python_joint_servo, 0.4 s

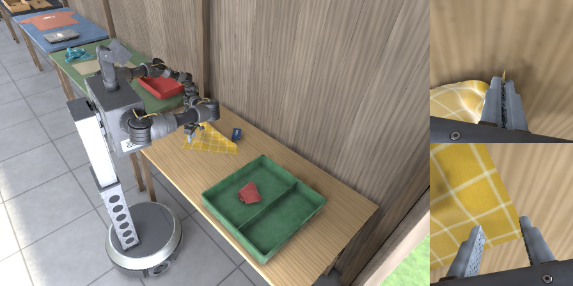R joints 84 0 -108 91 -69 -6 57, 450 10 88, -1 6 -100, -83 -56 -2, 44. L joints 82 24 -126 49 -40 34 40, 641 284 37, -1 -34 -94, 100 0 -1, 2. Torso joints 833. Base. Camera -177 -1219 1252, 41 63 -66, 84 -54 1
right.servo_j([1.462, -0.008, -1.886, 1.589, -1.202, -0.101, 0.989])
right.gripper.move(0.044)
left.servo_j([1.424, 0.418, -2.202, 0.863, -0.703, 0.600, 0.699])
left.gripper.move(0.002)
torso.move(0.833)
base.move(0.000, 0.000, 0.000)

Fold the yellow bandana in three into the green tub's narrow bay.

right.servo_j([1.450, -0.186, -1.902, 1.554, -1.263, -0.110, 1.012])
left.servo_j([1.424, 0.414, -2.203, 0.860, -0.704, 0.601, 0.701])
left.gripper.move(0.001)
